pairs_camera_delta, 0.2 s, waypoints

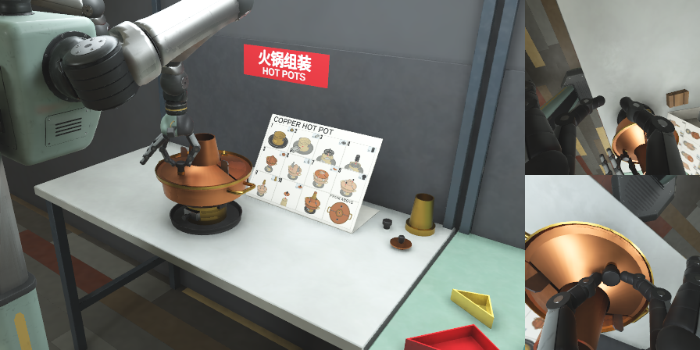R -240 -40 1388, -1 91 41, -100 1 -4, 25, tips 0 -24 145, 23 101 131, 0 18 145, -23 101 130. L -502 -226 1556, 0 91 41, 81 -24 53, 21, tips 0 20 145, 23 -102 129, 0 -19 146, -23 -103 129. Base. Camera 748, 1 -92 -40

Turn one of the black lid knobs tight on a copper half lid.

R: position x=+0 y=+0 z=+0 rotation rx=-0.1 ry=+24.1 rz=+11.1 grip=-16 thumb thumb_x=+0 thumb_y=+13 thumb_z=-5 index index_x=+0 index_y=-6 index_z=+5 middle middle_x=+0 middle_y=-17 middle_z=-6 ring ring_x=+0 ring_y=-6 ring_z=+5 | L: position x=-1 y=+0 z=+0 rotation rx=-0.1 ry=+0.0 rz=+0.0 grip=+1 thumb thumb_x=+0 thumb_y=+0 thumb_z=+0 index index_x=+0 index_y=+0 index_z=+0 middle middle_x=+0 middle_y=+0 middle_z=-1 ring ring_x=+0 ring_y=+0 ring_z=+0 | base forward=+0 left=+0 turn_left=+0.0
